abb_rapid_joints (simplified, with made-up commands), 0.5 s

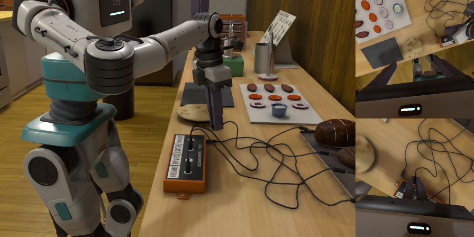R joints 73 34 -75 106 -107 92 33, 463 -110 81, 12 8 -99, 57 -82 0, 10. L joints 124 34 -91 106 -57 99 -106, 368 117 318, 0 0 -100, 0 -100 0, 128. Torso joints 382. Base. Camera 582 -978 438, -23 90 -36, 97 25 0
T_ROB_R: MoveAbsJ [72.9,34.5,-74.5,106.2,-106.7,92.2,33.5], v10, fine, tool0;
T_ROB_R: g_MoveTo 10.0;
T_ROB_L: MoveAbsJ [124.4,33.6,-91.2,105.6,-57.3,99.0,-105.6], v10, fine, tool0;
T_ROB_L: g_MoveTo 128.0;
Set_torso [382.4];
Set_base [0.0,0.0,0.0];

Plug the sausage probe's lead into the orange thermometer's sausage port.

T_ROB_R: MoveAbsJ [65.3,53.2,-69.4,128.8,-114.1,74.6,29.1], v200, fine, tool0;
T_ROB_R: g_MoveTo 0.0;
